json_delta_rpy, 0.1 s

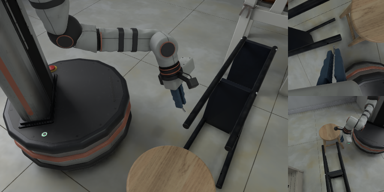R 392 -228 347, 24 -26 -94, -73 -68 0, 9. Camera 183 -688 912, 13 67 -73, 98 -20 -1

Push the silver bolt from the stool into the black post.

{"arm": {"position": {"x": 5.9, "y": 2.7, "z": -4.2}, "grip": 0.00}}
